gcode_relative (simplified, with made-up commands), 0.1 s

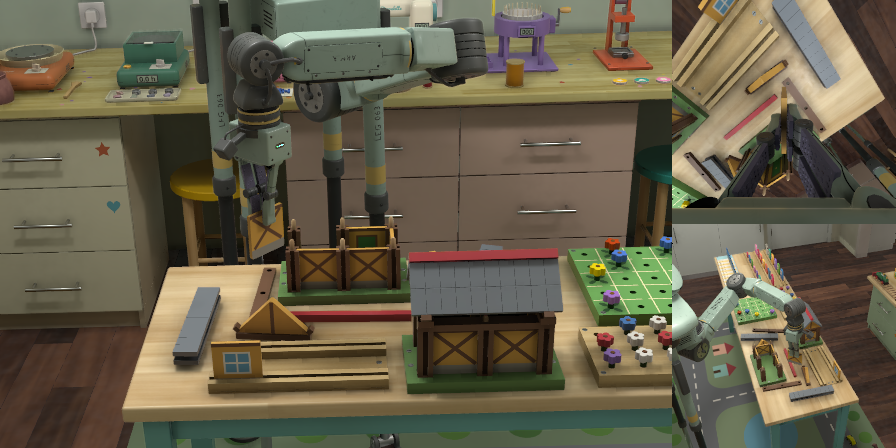R 594 -257 188, 1 -1 -100, -90 -44 0, 5. Base. Camera 2012 -675 831, -85 32 -41, 37 93 -3

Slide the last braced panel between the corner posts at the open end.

G91 G1 X-7.8 Y6.7 Z2.2 A-0.2 B-0.4 C4.3 S0.0
